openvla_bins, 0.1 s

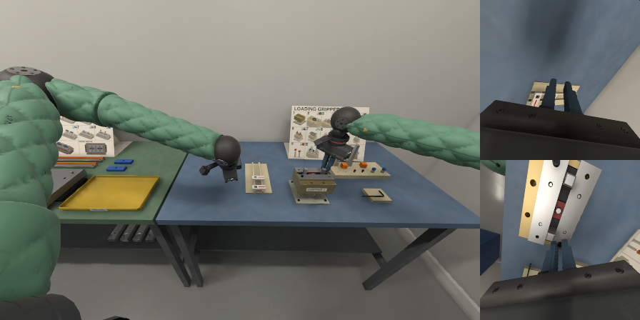R 361 31 672, 0 81 59, -53 -50 69, 9. L -40 58 658, 0 41 91, -19 -89 40, 15. Base. Camera 545, 0 -81 -58

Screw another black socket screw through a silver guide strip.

128 128 128 127 161 152 1 128 128 128 128 128 128 36 128 128 128
